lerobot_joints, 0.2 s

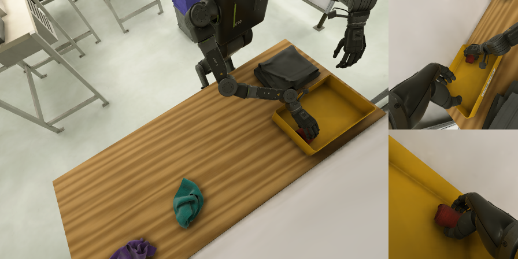R joints 43 3 -63 60 -22 -49 76, 623 16 835, 44 1 -90, 90 2 44, 56, tips 15 11 125, 21 83 125, 4 82 125, -12 83 122, -28 85 109. L joints 53 56 -41 114 68 -77 14, 464 228 1068, 0 0 -100, -85 53 0, 45, tips 15 -17 125, 21 -77 125, 4 -77 125, -13 -76 121, -27 -79 109. Torso joints 373. Base. Camera 693 -582 1786, -41 11 -91, 53 84 -14
{"right_j1.pos": 42.6, "right_j2.pos": 2.9, "right_j3.pos": -63.2, "right_j4.pos": 60.5, "right_j5.pos": -21.9, "right_j6.pos": -49.4, "right_j7.pos": 75.7, "right_grip.pos": 59, "right_thumb_x.pos": 14.9, "right_thumb_y.pos": 11.2, "right_thumb_z.pos": 124.5, "right_index_x.pos": 20.8, "right_index_y.pos": 82.5, "right_index_z.pos": 125.3, "right_middle_x.pos": 4.3, "right_middle_y.pos": 82.3, "right_middle_z.pos": 125.0, "right_ring_x.pos": -12.3, "right_ring_y.pos": 83.2, "right_ring_z.pos": 121.6, "right_little_x.pos": -27.6, "right_little_y.pos": 84.9, "right_little_z.pos": 109.1, "left_j1.pos": 53.5, "left_j2.pos": 55.7, "left_j3.pos": -41.3, "left_j4.pos": 113.9, "left_j5.pos": 68.4, "left_j6.pos": -77.0, "left_j7.pos": 14.1, "left_grip.pos": 47, "left_thumb_x.pos": 15.1, "left_thumb_y.pos": -16.7, "left_thumb_z.pos": 124.5, "left_index_x.pos": 20.9, "left_index_y.pos": -76.6, "left_index_z.pos": 125.5, "left_middle_x.pos": 4.4, "left_middle_y.pos": -76.5, "left_middle_z.pos": 124.9, "left_ring_x.pos": -12.6, "left_ring_y.pos": -76.5, "left_ring_z.pos": 121.5, "left_little_x.pos": -27.4, "left_little_y.pos": -78.7, "left_little_z.pos": 109.3, "t1.pos": 373.3, "forward.pos": 0.0, "left.pos": 0.0, "turn_left.pos": 0.0}

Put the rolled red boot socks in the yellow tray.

{"right_j1.pos": 42.9, "right_j2.pos": 2.8, "right_j3.pos": -63.0, "right_j4.pos": 60.0, "right_j5.pos": -21.8, "right_j6.pos": -49.1, "right_j7.pos": 75.6, "right_grip.pos": 59, "right_thumb_x.pos": 14.6, "right_thumb_y.pos": 10.8, "right_thumb_z.pos": 124.6, "right_index_x.pos": 20.8, "right_index_y.pos": 83.0, "right_index_z.pos": 125.1, "right_middle_x.pos": 4.3, "right_middle_y.pos": 82.1, "right_middle_z.pos": 125.0, "right_ring_x.pos": -12.2, "right_ring_y.pos": 83.3, "right_ring_z.pos": 121.5, "right_little_x.pos": -27.6, "right_little_y.pos": 84.9, "right_little_z.pos": 109.0, "left_j1.pos": 53.5, "left_j2.pos": 55.7, "left_j3.pos": -41.3, "left_j4.pos": 113.9, "left_j5.pos": 68.4, "left_j6.pos": -77.0, "left_j7.pos": 14.2, "left_grip.pos": 46, "left_thumb_x.pos": 15.2, "left_thumb_y.pos": -16.5, "left_thumb_z.pos": 124.1, "left_index_x.pos": 20.9, "left_index_y.pos": -75.9, "left_index_z.pos": 125.4, "left_middle_x.pos": 4.6, "left_middle_y.pos": -77.3, "left_middle_z.pos": 125.3, "left_ring_x.pos": -12.8, "left_ring_y.pos": -76.9, "left_ring_z.pos": 121.7, "left_little_x.pos": -27.7, "left_little_y.pos": -78.7, "left_little_z.pos": 109.8, "t1.pos": 373.3, "forward.pos": 0.1, "left.pos": 0.0, "turn_left.pos": 0.0}
